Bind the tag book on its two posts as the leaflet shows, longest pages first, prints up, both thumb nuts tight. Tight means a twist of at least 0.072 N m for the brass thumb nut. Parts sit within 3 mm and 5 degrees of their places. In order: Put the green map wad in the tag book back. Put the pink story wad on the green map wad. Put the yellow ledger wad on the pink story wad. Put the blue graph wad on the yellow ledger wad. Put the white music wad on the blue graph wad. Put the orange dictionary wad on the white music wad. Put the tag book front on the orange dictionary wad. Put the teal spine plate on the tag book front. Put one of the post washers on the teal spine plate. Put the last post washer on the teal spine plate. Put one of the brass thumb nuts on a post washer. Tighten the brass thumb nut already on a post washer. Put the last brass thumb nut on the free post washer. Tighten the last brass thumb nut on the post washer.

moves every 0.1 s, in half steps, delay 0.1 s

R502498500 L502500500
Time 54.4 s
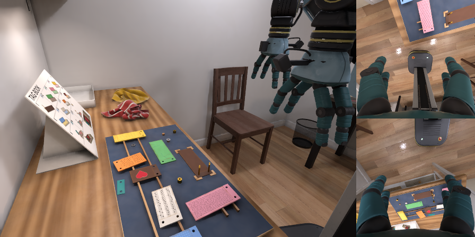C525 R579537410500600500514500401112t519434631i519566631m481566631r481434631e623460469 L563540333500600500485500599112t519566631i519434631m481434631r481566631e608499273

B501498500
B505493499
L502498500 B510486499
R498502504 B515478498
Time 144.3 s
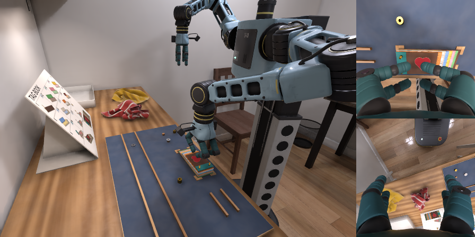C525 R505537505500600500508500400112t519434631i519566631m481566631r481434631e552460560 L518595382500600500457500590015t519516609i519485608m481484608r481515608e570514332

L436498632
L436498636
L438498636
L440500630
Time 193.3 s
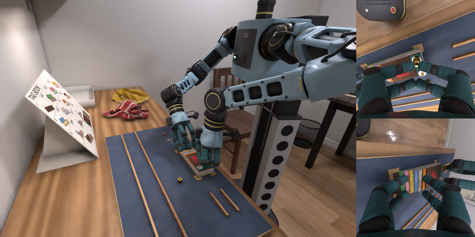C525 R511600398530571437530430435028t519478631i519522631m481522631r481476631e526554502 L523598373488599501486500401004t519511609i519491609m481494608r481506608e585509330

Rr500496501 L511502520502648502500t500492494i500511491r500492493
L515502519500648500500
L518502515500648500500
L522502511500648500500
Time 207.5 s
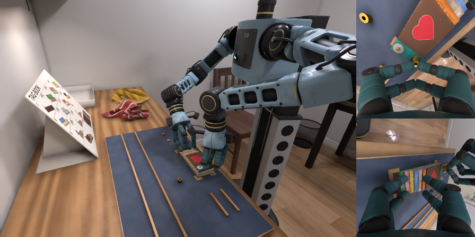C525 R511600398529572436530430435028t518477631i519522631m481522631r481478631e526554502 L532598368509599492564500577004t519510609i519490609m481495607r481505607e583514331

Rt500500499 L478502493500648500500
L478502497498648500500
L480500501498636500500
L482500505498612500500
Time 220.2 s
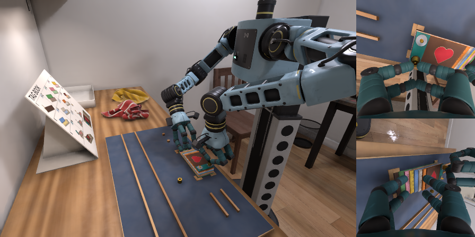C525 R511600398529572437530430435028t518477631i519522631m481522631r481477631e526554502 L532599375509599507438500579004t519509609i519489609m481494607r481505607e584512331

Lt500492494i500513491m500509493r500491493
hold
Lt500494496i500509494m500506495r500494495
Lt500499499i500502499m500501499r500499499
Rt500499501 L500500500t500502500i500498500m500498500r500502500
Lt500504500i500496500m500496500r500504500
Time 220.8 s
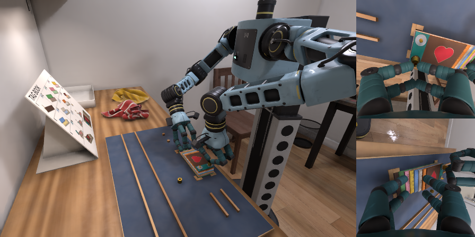C525 R511600398529572437530430435028t518477631i519522631m481522631r481477631e526554502 L532599375510599507439500579004t519510608i519489609m481493608r481506607e584512331

Lt500505500i500495500m500496500r500504500
L502500500
Li500499500m500495501r500505501
hold
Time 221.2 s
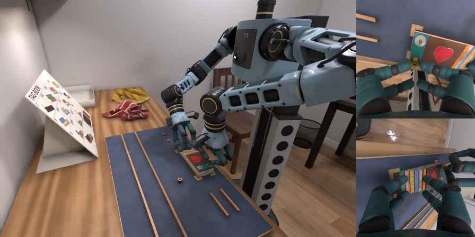C525 R511600398529572437530430435028t518478631i519522631m481522631r481478631e526554502 L532599375510599507439500579014t519514608i519485609m481489608r481511608e584512331

Lr500504501
Rt501498500 Lt500500501m500498501
hold
Rr500496500 Lr500501501
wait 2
Rt500498501r500496501 L498484500500496500500
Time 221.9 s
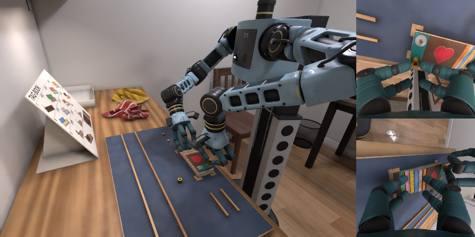C525 R511600398529572437530430435028t519477631i519522631m481522631r481477630e526554502 L532599375510599507439500579013t519515609i519485609m481486609r481515609e584512331

L492472498498490500500
Rt499498501 L472474493496470500500
L450484488492448502500
L423494481488418504500
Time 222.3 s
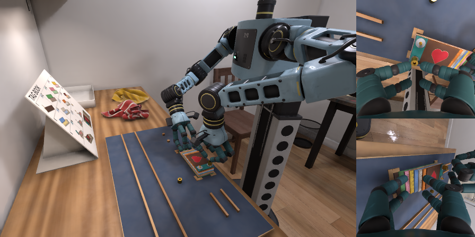C525 R511600398529572437530430435028t519477631i519522631m481522631r481477631e526554502 L528595374508599507428502569013t519515609i519485609m481486609r481515609e583513331

Rr500497502 L401498477486398504500
L393502475486388506500
L397508477488392508500
L419526481490412508500
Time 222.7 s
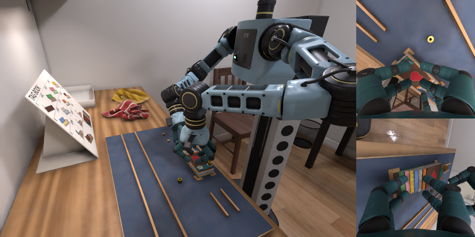C525 R511600398529572437530430435028t518477631i519522631m481522631r481477631e526554502 L511595369503600503401503516013t519515609i519485609m481486609r481515609e577529334

L440542488494438506500
L466538493496464504500
hold
hold
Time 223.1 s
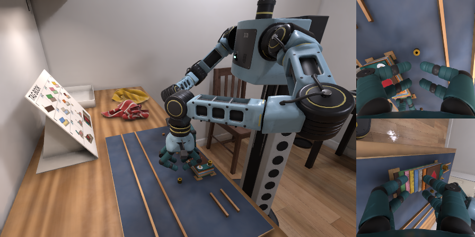C525 R511600398529572437530430435028t518477631i519522631m481522631r481477631e526554502 L503601367501600501401501487013t519515609i519485609m481486609r481515609e573537338

hold
hold
hold
Rt500498501
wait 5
L498514492500476502500
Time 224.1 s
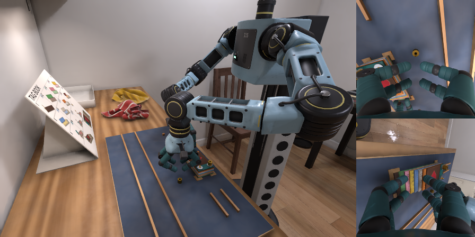C525 R511600398529572437530430435028t518478631i519522631m481522631r481477631e526554502 L503601367501600500401501487013t519515609i519485609m481486609r481515609e573537338

Rt501498500 L497528484498456502500
L497532482498454500500
L498528488498466500500
Rr500496501 L500520494500482500500
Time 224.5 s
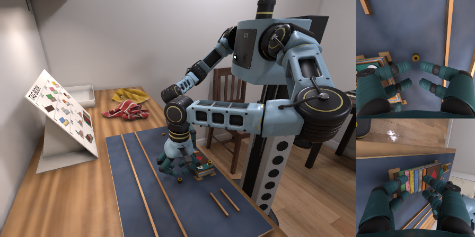C525 R511600398529572437530430435028t519477631i519522631m481522631r481477631e526554502 L502606365500600500406500467013t519515609i519485609m481486609r481515609e573539339

L500514498
L500508500
Rt500499501 L502504500
hold
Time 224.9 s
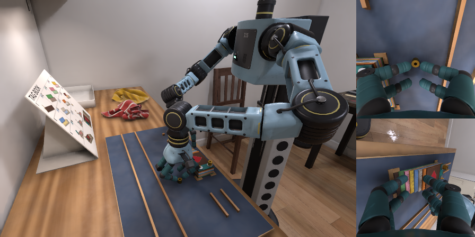C525 R511600398529572437530430435028t519477631i519522631m481522631r481477631e526554502 L502608365500600500408500462013t519515609i519485609m481486609r481515609e573540340

Rt499499501 Lt500495500i500504501m500505500r500495500
Rr500497500
Lt500495500i500505500m500505500r500495500
Lt500500499i500500499m500505500r500495500
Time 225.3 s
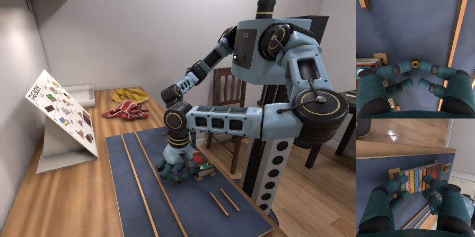C525 R511600398529572437530430435028t519478631i519522631m481522631r481477631e526554502 L502608364500600500408500462007t519511610i519488610m481489609r481511609e573540339

Rt500498500 Li500499499m500505500r500495500
Rr500497501 Lm500505500r500495500
Lt500497499i500504498m500501498r500498498
Lt500496499i500505498m500502497r500498497
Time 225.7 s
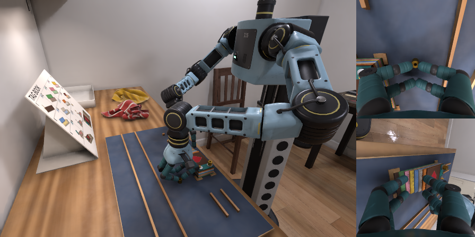C525 R511600398529572437530430435028t519478631i519522631m481522631r481477631e526554502 L502608364500600500407500462007t519511609i519488608m481494610r481507610e573540339

hold
Rt500498501 Lt500497499i500504499r500498498
Rr500497502 Li500505498m500503498r500497498
Lt500496498i500506497m500504497r500496497
Li500506496
hold
Lt500495496i500508495m500505496r500495496
L502496502
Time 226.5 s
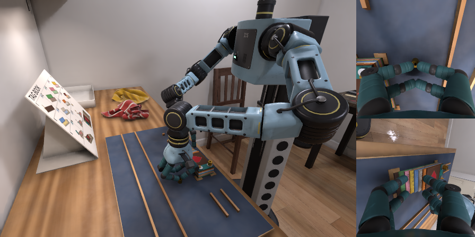C525 R511600398529572437530430435028t519477631i519522631m481522631r481477631e526554502 L502608364500600500408500462004t519509609i519489609m481494607r481506608e573540339

L502486502
L502466500500494502500
L502442500500488502500
L506434498500470500500
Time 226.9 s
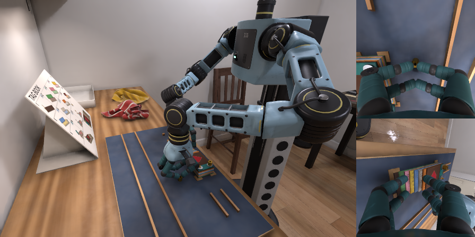C525 R511600398529572437530430435028t519477631i519522631m481522631r481478631e526554502 L502603365499600500409499459004t519509608i519489609m481494607r481506607e574538338

L512442496500446500500
L518460497500418498500
L524478497500394498500
L526490497502378498500t500495497i500509493m500506496r500494496
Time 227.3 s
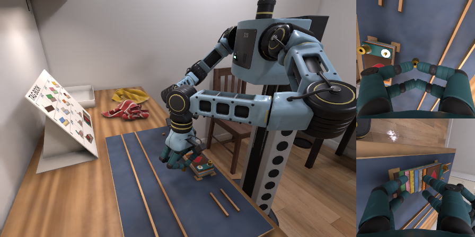C525 R511600398529572437530430435028t519477631i519522631m481522631r481478631e526554502 L504595364500600499433499426004t519509608i519489609m481494607r481506607e576534336

Rr500496501 L528496495502372500500
L528500495500368500500
L528500495500368500500
L526502495500376498500
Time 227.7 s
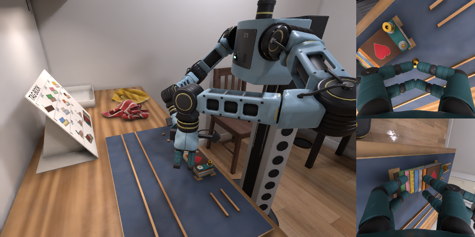C525 R511600398529572437530430435028t519477631i519522631m481522631r481477631e526554502 L509595363500600499503499400004t519509608i519489609m481495607r481506607e580532335

L522504497500392498500
L518506497500416500500
L512504498500444500500
L508502500500468500500t500496498
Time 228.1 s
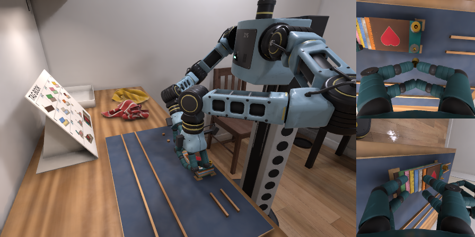C525 R511600398529572437530430435028t519477631i519522631m481522631r481477631e526554502 L512596362500600499554499416004t519509608i519489609m481495607r481506607e582531334

L504500500
hold
hold
hold
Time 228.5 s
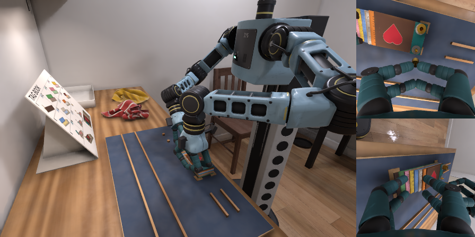C525 R511600398529572437530430435028t519477631i519522631m481522631r481477631e526554502 L512596362500600499559499419004t519510609i519490609m481495607r481506607e583531334

hold
Rr500496500
hold
hold
Rr500497501 L510500506502498500500
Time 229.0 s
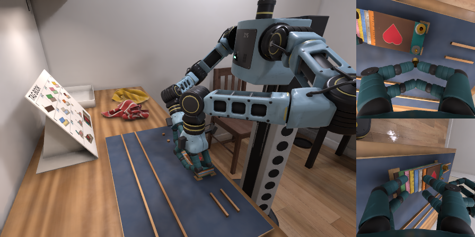C525 R511600398529572437530430435028t519478631i519522631m481522631r481477631e526554502 L512596362500600500559499419004t519510609i519490609m481495607r481506607e583531334

L518502511
L522502513
L522502513
L516502511
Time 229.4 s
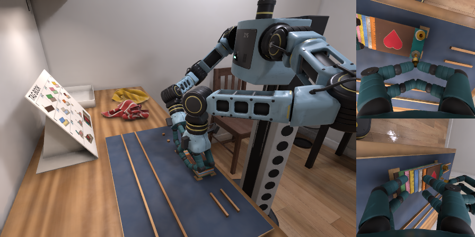C525 R511600398529572437530430435028t519478631i519522631m481522631r481477631e526554502 L515597364500600500560500420004t519510609i519490609m481495607r481506607e584528334

L510504506
L504506502
Rr500497502 L502510500
L502510500
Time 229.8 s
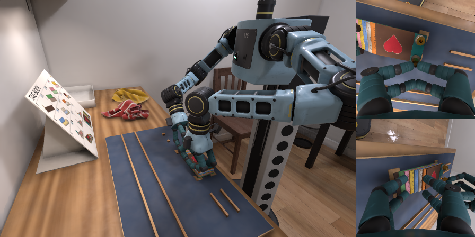C525 R511600398529572437530430435028t519478631i519522631m481522631r481477631e526554502 L516598365500600500560500420004t519510609i519490609m481495607r481506607e584528334

hold
L502504500
Rr500497501
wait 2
L500502504498524502500
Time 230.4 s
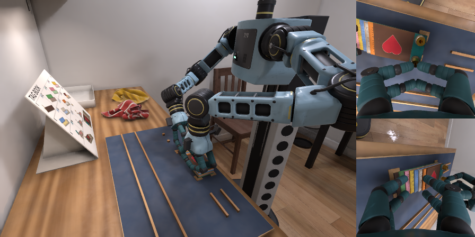C525 R511600398529572437530430435028t519477631i519522631m481522631r481477631e526554502 L516598365500600500560500420004t519510609i519490609m481495607r481506607e584529334

L498502508498552504500
L498502514498588504500
Rt500497500 L497502518500616504500
L501502522500634504500
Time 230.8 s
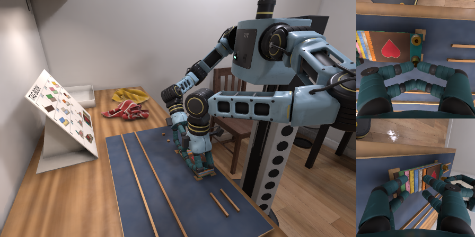C525 R511600398529572437530430435028t519477631i519522631m481522631r481478631e526554502 L515598366499600500530500405004t519510609i519490609m481495607r481506607e583529334

L505502522500640506500
L509502522502644506500
Rt500498501 L513502520502644504500
L517502517504644504500
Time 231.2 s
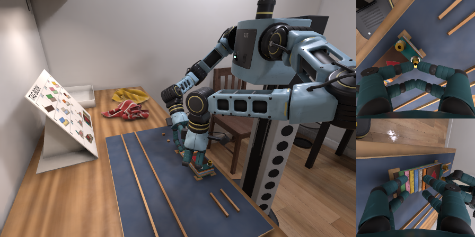C525 R511600398529572437530430435029t519477631i519522631m481522631r481478631e526554502 L516598370497600502452500413004t519510609i519490609m481495607r481506607e583526333

L520502513504644504500
L524502509504644502500
L524502505502644500500
L524502501502644500500
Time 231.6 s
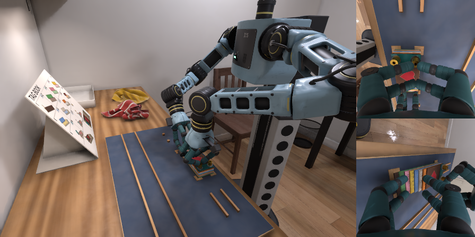C525 R511600398529572437530430435028t519477631i519522631m481522631r481478631e526554502 L519598372499600505403500478004t519510609i519490608m481495607r481506607e583522332

L524502495502644500500
L522502491502644500500
L520502487500644500500
Rt500498501 L517502483500644500500
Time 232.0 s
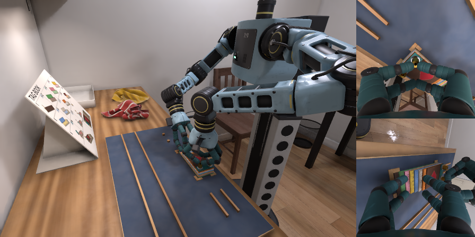C525 R511600398529572437530430435028t519477631i519522631m481522631r481478631e526554502 L522598372503600505418500557004t519510609i519490608m481495607r481506607e583519331

L515502480500644500500
L509502478500644500500
L505502478500646500500
L501502478500646500500
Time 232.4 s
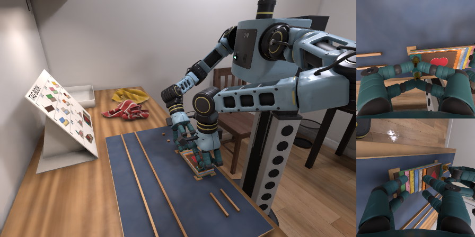C525 R511600398529572437530430435028t519477631i519522631m481522631r481477631e526554502 L524598368506600501488500599004t519510609i519490608m481495607r481506607e583517331

L495502478500644500500
L491502480500644500500
Rr500497500 L487502484498644500500
L484502487498644500500
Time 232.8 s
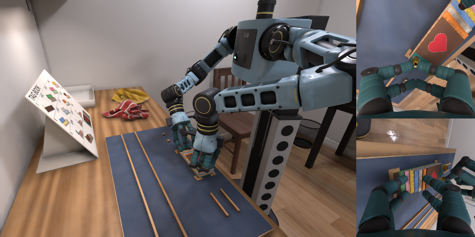C525 R511600398529572437530430435028t519477631i519522631m481522631r481477631e526554502 L523598365504600497566500575004t519510609i519490608m481495607r481506607e583516331

L482502491498640500500
L484502495498622500500
Rr500497501 L486502498500596500500
L492502500500560500500
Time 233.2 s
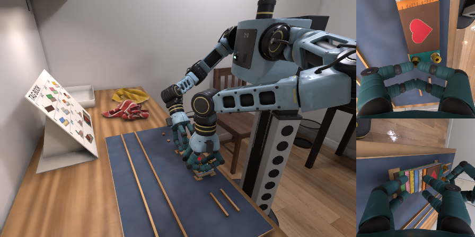C525 R511600398529572437530430435028t519478631i519522631m481522631r481477631e526554502 L520598363500600494600500508004t519510609i519490608m481495607r481506607e583517331

hold
hold
hold
hold
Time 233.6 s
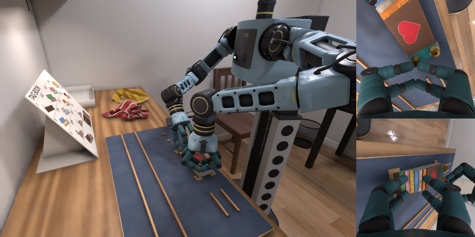C525 R511600398529572437530430435028t519478631i519522631m481522631r481477631e526554502 L519598363499600495599500489004t519510609i519490608m481495607r481506607e582517331

L506502500494478500500i500507495m500504497r500496497
L510500500492450500500t500499499i500502498m500501499r500499499
L516500503490414500500t500501500i500499500m500499500r500501500
Rr500498502 L520500505490384498500t500504500i500497500m500497500r500503500
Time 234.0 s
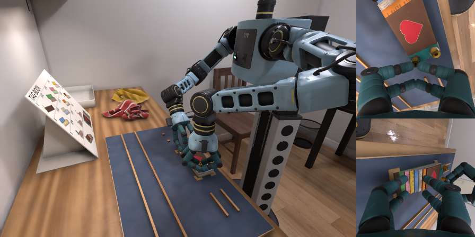C525 R511600398529572437530430435028t519478631i519522631m481522631r481477631e526554502 L520598363501600492600500506004t519510609i519489608m481494607r481506607e582518331

L522500509492366498500t500505500i500495500m500496500r500504500
L520500513496360498500
L515500517498358498500t500501500i500498500m500496500r500504500
Rr500497501 L513500520500358498500i500500501m500496501r500504501
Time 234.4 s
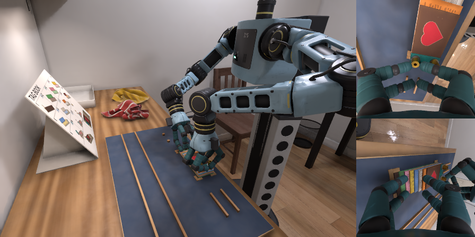C525 R511600398529572437530430435028t519478631i519522631m481522631r481478631e526554502 L523598364508599492568500573013t519514609i519485608m481490607r481510608e582521332

L509500522500358500500
L505498522500358500500m500497501
L499498522500358500500
L495500522500358498500
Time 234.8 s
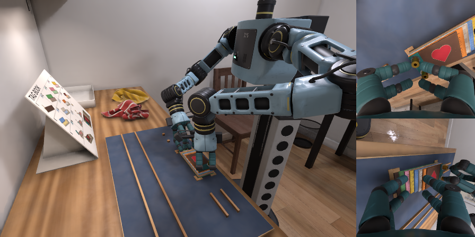C525 R511600398529572437530430435028t519478631i519522631m481522631r481478631e526554502 L525598368512599501491500600012t519514609i519485609m481487608r481513608e582521332

L491500520500358500500
Rr500497500 L487498518500358500500e510498498
Rt500497500 L486498514500358500500
L482498511500358500500
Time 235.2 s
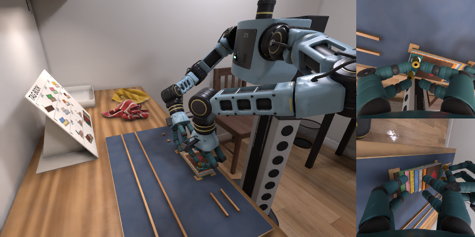C525 R511600398529572437530430435028t519478631i519522631m481522631r481477631e526554502 L523598371507599509420500560012t519514609i519486609m481486609r481514608e583521332

L480500505500358500500
Rr500497501 L480500501500358500500
L480498497500358500500
L482498493502358500500
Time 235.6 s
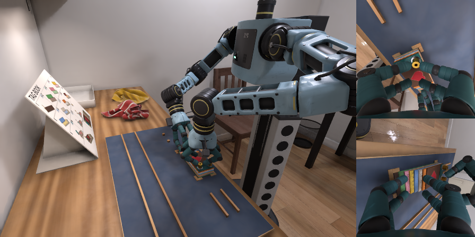C525 R511600398529572437530430435029t519477631i519522631m481522631r481477631e526554502 L519598372498599511402500481012t519514609i519486609m481486609r481514608e584519331

Rt500498501 L482498489502358500500
L486500486500358500500
L489500482500356500500
L493500480500356500500
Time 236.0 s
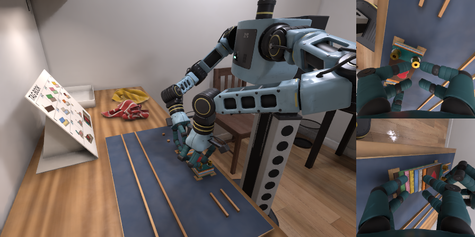C525 R511600398529572437530430435028t519477631i519522631m481522631r481477631e526554502 L516598370490599506448500414012t519514609i519486609m481486609r481514608e584519331

L499500478500358500500
L503498478500362500500t500495501i500505500m500504501r500496501
Rr500498502 L507498482500380500500
Rt500498501 L506498488500410500500t500495500i500505500m500505500r500495500
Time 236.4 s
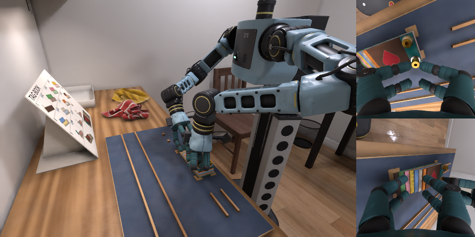C525 R511600398529572437530430435028t519477631i519522631m481522631r481477631e526554502 L515598366489599497528500404008t519512609i519488609m481487609r481512609e585521332

L504500496498466500500t500500499i500499500m500505500r500495500
L500502504498522500500t500501499i500499500m500505500r500495500
L498502512500576500500m500505500r500495500
Rr500497501 L497500518500612502500t500498499i500503498m500502498r500499498
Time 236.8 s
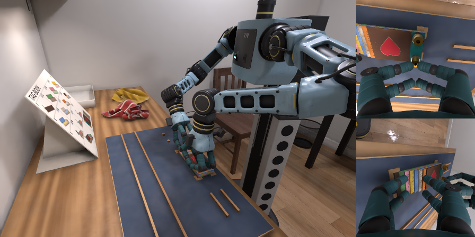C525 R511600398529572437530430435028t519478631i519522631m481522631r481478631e526554502 L515598366490599495542500409006t519511609i519489609m481493609r481507609e585521332

L501500522500632502500t500496499i500505498m500502497r500498497
L503500522500640502500
L507500522500642500500t500497499i500505498
L513502520500642500500t500496498i500505497m500503498r500497498
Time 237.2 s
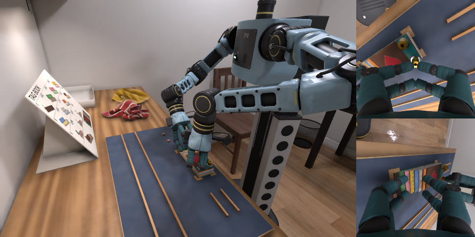C525 R511600398529572437530430435028t519477631i519522631m481522631r481478631e526554502 L515598369489599504469500405004t519510609i519490609m481493608r481506608e584518331

L517502519500642500500i500506496m500504497r500496497
L520502515502642500500t500495497i500507496
L522502511502642500500i500507495m500505496r500495496
L524502507502642500500
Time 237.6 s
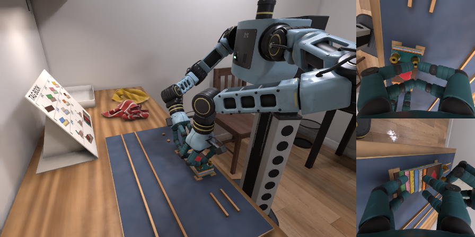C525 R511600398529572437530430435028t519478631i519522631m481522631r481478631e526554502 L518598372496599511408500460004t519510609i519490609m481494608r481506608e584519331

Rr500497500 L524502501500642500500t500494496i500509494m500506496r500494496
L524502497500642500500
L524502493500642500500i500510493m500507495r500493495
L522502489500642500500t500493495
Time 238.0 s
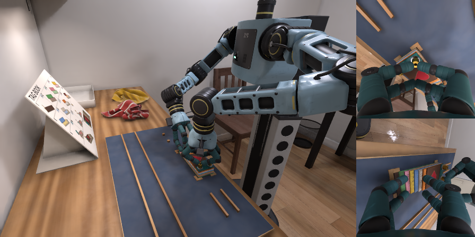C525 R511600398529572437530430435028t519478631i519522631m481522631r481477631e526554502 L522598372505599510409500541004t519510609i519490609m481494607r481505607e583520332

Rt500497501 L519502485500642500500i500511492m500508494r500492494
Rr500497501 L515502480500642498500
L511502478500642498500
L505502478500642498500
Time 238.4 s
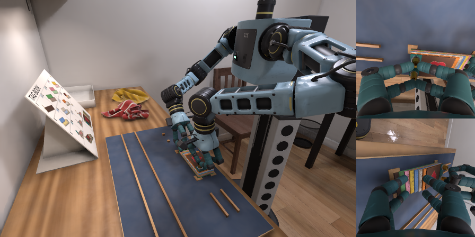C525 R511600398529572437530430435028t519478631i519522631m481522631r481477631e526554502 L524598369511599503469500595004t519510609i519490609m481494607r481505607e582522332

L501502478500642500500
L497502478500642500500
L493502480500642500500
L489502482498642500500
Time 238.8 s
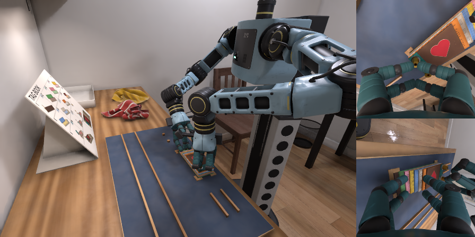C525 R511600398529572437530430435028t519478631i519522631m481522631r481477631e526554502 L524598365510599494550500587004t519510609i519490609m481494607r481505607e582521332

L484502485498644500500
L482502489498640500500
L484502493498620500500
L488502498500592500500
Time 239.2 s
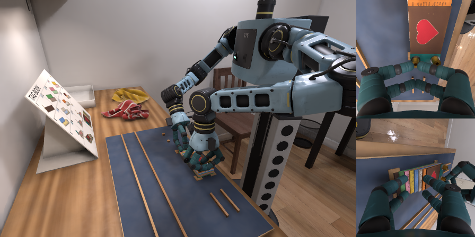C525 R511600398529572437530430435028t519477631i519522631m481522631r481477631e526554502 L521598363502599489598500522004t519510609i519490609m481494607r481505607e582520332

L492502498500556500500
L496502498500528500500
hold
hold
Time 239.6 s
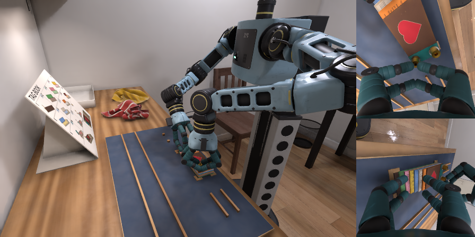C525 R511600398529572437530430435028t519478631i519522631m481522631r481477631e526554502 L519598363499599489599500489004t519510609i519490609m481494607r481505607e582519331

Rt500497500
hold
L504502498498486500500t500496497i500506496m500504497r500496497
L508502498498464500500t500501500i500500499m500500499r500500501
Rr500498502 L512502500500430500500t500502500i500498500m500498500r500502500
